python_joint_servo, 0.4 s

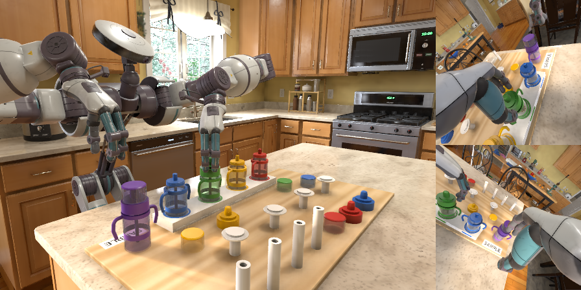R joints 134 83 -82 134 78 -81 51, 566 -343 219, 0 0 -100, 100 0 0, 80, tips 22 8 153, 34 108 154, 9 108 155. L joints 141 33 -104 116 78 -53 49, 652 -76 151, -1 -1 -100, -74 67 0, 61, tips 22 -17 153, 34 -98 155, 9 -99 155. Torso joints 406. Base. Camera 1218 -667 373, -65 73 -21, 74 67 0
right.servo_j([2.343, 1.450, -1.436, 2.332, 1.361, -1.419, 0.898])
right.gripper.move(0.080)
right.move_thumb(0.022, 0.008, 0.153)
right.move_index(0.034, 0.108, 0.154)
right.move_middle(0.009, 0.108, 0.155)
left.servo_j([2.453, 0.579, -1.807, 2.031, 1.367, -0.925, 0.848])
left.gripper.move(0.061)
left.move_thumb(0.022, -0.017, 0.153)
left.move_index(0.034, -0.098, 0.155)
left.move_middle(0.009, -0.099, 0.155)
torso.move(0.406)
base.move(0.000, 0.000, 0.000)

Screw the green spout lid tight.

right.servo_j([2.344, 1.450, -1.436, 2.331, 1.362, -1.418, 0.897])
left.servo_j([2.468, 0.435, -1.787, 2.057, 1.202, -1.394, 1.669])
left.gripper.move(0.060)
left.move_thumb(0.021, -0.018, 0.153)
